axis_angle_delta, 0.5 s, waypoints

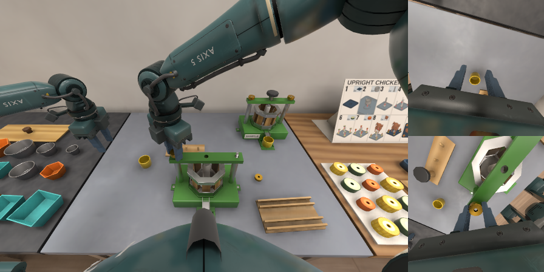R 386 84 205, 0 0 -100, -67 -74 0, 27. L 476 353 151, 0 0 -100, 100 -1 0, 44. Base. Head 0 43. Camera 112 0 527, 73 0 -68, 0 -100 0

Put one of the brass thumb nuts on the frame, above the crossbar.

right position: 0.2 0.0 0.0; rotation: -0.01 0.00 -1.00 30.9; gripper: 0.0
left position: 0.0 0.0 0.0
base: 0.0 0.0 0.0
